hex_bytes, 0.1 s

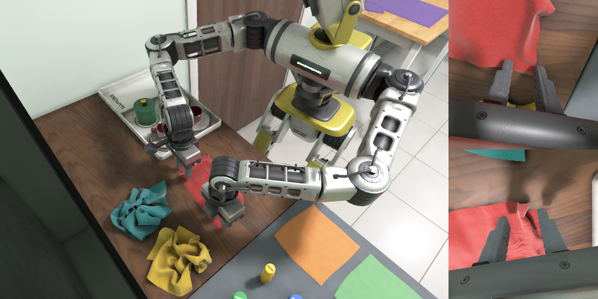R -83 717 526, 0 100 -1, -62 1 78, 36. L 28 718 365, 0 100 0, 62 0 -78, 27. Base. Camera 750, 4 76 65, 100 -5 0

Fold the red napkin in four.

80C7FD837800800800AC17F17F783F800800800C0D800800800
